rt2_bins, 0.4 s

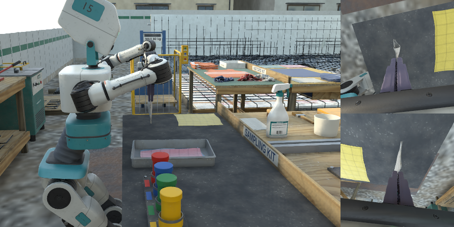R 344 218 168, 3 51 -86, -100 6 0, 2. L 353 410 172, 0 0 -100, 100 -7 0, 2. Base. Camera 180 -1650 558, 14 96 -24, 99 -14 0

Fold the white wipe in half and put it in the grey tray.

0 126 99 131 126 128 118 255 133 96 130 128 128 119 245 128 128 128
